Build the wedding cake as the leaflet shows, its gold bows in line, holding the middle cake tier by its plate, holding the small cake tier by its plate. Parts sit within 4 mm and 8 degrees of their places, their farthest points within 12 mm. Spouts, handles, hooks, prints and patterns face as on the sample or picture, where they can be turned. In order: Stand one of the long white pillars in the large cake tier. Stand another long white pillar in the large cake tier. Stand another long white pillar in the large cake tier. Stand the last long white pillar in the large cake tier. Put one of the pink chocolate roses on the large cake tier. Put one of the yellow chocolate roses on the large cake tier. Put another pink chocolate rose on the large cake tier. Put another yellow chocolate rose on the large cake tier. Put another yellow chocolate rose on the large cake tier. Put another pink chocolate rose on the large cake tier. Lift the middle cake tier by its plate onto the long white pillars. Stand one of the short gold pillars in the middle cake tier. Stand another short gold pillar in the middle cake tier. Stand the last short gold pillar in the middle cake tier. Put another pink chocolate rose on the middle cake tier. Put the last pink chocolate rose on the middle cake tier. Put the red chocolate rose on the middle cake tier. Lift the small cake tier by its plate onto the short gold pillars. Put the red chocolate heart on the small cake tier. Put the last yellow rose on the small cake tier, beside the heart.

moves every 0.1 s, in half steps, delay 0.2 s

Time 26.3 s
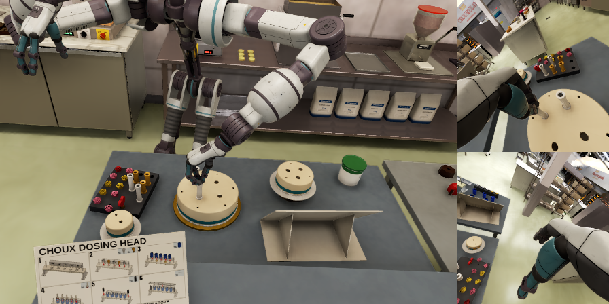C538 R366616509501600500465500406119t521486652i530630654m506630655e305624598 L490708488499600500597501526000t519452654i530440654m506436653e593592544

L508512500
L507504502
hold
L503506500
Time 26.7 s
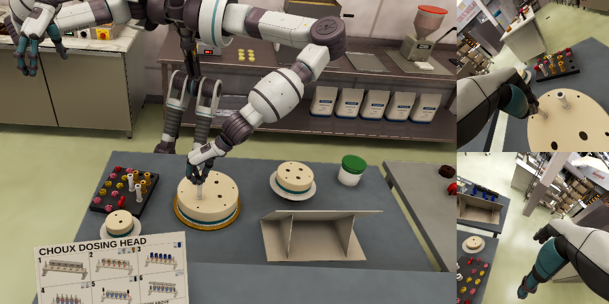C538 R366616508501600500465501406119t521486652i530630654m506630655e305625598 L490708488499600501597501526000t520451654i530438655m506436653e594592544

Lm500501500
hold
hold
hold
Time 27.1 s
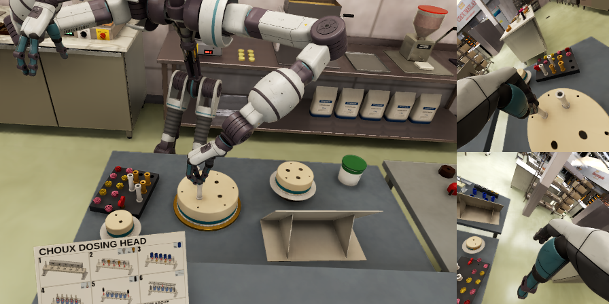C538 R367616508501600500465500406119t521486652i530630654m506630655e305624598 L490708488499600501597500526000t520450654i530438655m506436654e594592545

Lt502495498i500504498m500499500
Li500504499
Lt502496498i500503499
Li500503499
Lt501496499
Li500502499
